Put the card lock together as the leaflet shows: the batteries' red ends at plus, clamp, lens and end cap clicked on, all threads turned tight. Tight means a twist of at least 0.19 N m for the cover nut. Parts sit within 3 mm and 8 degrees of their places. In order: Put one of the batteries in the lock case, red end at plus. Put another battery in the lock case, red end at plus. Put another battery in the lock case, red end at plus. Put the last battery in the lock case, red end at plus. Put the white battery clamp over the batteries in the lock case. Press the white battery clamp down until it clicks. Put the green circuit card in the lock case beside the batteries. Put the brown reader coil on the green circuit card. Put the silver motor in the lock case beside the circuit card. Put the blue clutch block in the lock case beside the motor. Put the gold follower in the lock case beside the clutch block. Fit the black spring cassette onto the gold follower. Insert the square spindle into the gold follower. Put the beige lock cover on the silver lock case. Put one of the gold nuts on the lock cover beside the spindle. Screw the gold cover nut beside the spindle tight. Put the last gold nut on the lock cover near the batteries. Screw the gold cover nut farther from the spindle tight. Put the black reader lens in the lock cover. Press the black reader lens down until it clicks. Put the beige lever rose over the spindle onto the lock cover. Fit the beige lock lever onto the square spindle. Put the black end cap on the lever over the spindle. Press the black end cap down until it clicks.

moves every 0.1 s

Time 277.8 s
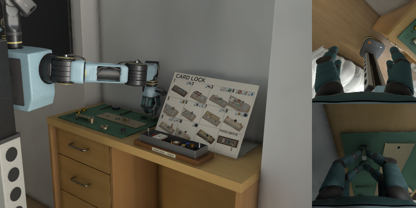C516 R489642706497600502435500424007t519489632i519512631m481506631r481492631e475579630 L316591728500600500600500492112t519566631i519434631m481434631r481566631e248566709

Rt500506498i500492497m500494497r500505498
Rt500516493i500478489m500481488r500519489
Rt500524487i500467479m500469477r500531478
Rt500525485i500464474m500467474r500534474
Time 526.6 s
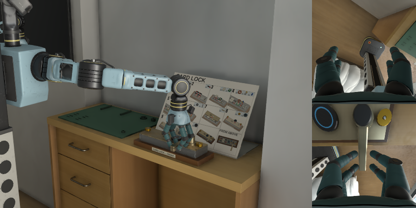C516 R516635583500600500575500434024t519480631i519520631m481521631r481480631e441569572 L321591749500600500598500478112t519566631i519434631m481434631r481566631e251566740

Rt500505500i500494500m500495500r500505500
Rt500505500m500495500r500505500
Rt500502499i500495499m500496499r500504499
Rt500503499i500494498m500494498r500506498
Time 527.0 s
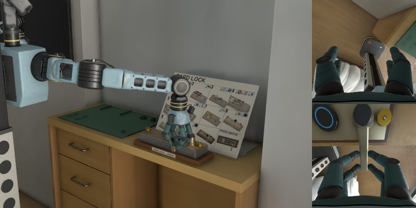C516 R516635583500600500575500434016t519484631i519516631m481516631r481484631e441569572 L321591749500600500598500478112t519566631i519434631m481434631r481566631e251566740

Rt500504499i500493498r500506498
Ri500494498
Rm500496499r500505499
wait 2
Rt500501499i500497499m500498499r500502499
Rt500500499i500499500m500500499r500500499
Rt500498500i500502500m500502500r500498500
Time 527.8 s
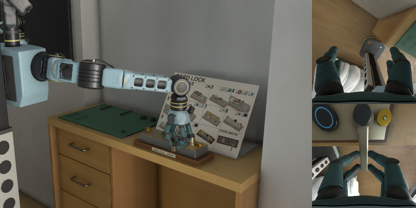C516 R516635583500600500575500434016t519484631i519515631m481516630r481484631e441569572 L321591749500600500598500478112t519566631i519434631m481434631r481566631e251566740

Rt500496500i500504500m500504500r500496500
Rt500493500i500508499m500507500r500493500
Rt500494500m500505500
Ri500505500r500496500
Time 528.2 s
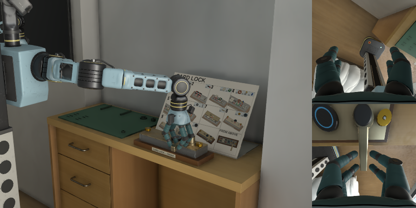C516 R516635583500600500575500434028t519478631i519521631m481521630r481479631e441569572 L321591749500600500598500478112t519566631i519434631m481434631r481566631e251566740

hold
R499497500m500501500
R499493500
R499488500
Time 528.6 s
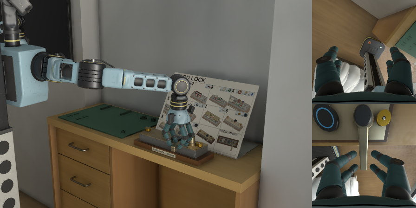C516 R516634583500600500575500434031t519477631i519524631m481523631r481477631e441569572 L321591749500600500598500478112t519566631i519434631m481434631r481566631e251566740

R499482500e497502498
R499480500
R499482500
R499487499
